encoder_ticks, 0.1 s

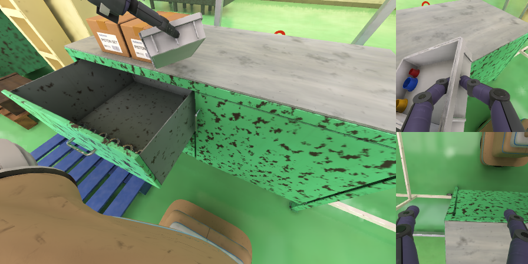R joints 164 0 135 53 -45 115 5, 355 -465 265, 0 0 -100, 0 100 0, 126, tips 0 -74 146, 0 74 147. L joints 151 67 -89 127 -65 17 -132, 430 236 184, 66 -51 -56, -55 -83 10, 0, tips 0 3 145, 0 -11 147. Torso joints 242. Camera 131 32 281, 55 26 -79, 43 -90 0
3913,2048,3584,2657,1532,3357,2108,126,0,-74,146,0,74,147,3767,2814,1038,3492,1309,2244,549,0,0,3,145,0,-11,147,242

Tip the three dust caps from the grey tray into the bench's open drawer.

3913,2048,3584,2657,1531,3356,2108,126,0,-74,146,0,74,147,3784,2950,1085,3520,1274,2326,470,0,0,-14,135,0,27,121,242
